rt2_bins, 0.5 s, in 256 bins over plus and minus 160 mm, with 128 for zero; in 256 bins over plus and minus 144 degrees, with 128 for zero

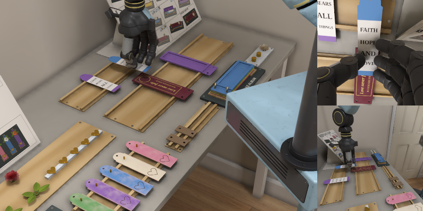R 657 252 72, 1 0 -100, 58 -82 1, 14, tips 0 -20 176, 30 17 178, 0 17 178, -30 17 178. Camera -551 718 853, 73 -33 -60, -41 -91 -1

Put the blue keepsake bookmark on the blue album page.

0 82 21 129 128 128 153 255 128 128 128 128 128 128 128 128 128 128 128 128
